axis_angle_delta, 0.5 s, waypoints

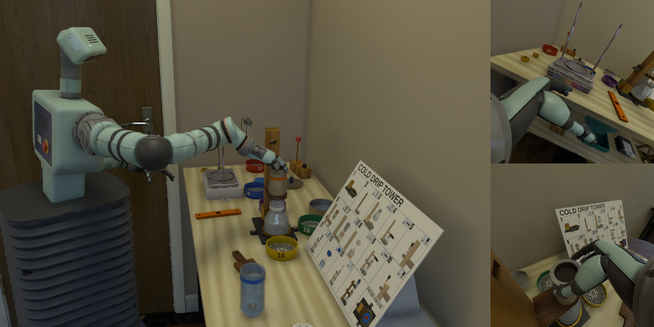R 506 -517 1042, 66 16 -73, 20 -98 -4, 39, tips 14 3 105, 14 73 105, 6 38 53. L 334 -22 876, 8 -92 -39, -99 -13 11, 81, tips 13 10 103, 18 -89 104, 3 -90 105. Base. Camera -366 -1604 1570, 53 77 -35, 82 -57 0

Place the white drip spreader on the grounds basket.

right position: -2.6 -0.6 2.9; rotation: 0.21 0.42 0.88 0.6; gripper: 5.0; thumb: 0.0 -0.6 0.0; index: -0.1 0.9 0.0; middle: 0.0 -0.1 0.9
left position: 0.0 0.0 0.0; rotation: -0.29 0.52 0.80 0.8
base: -0.1 0.0 -0.1
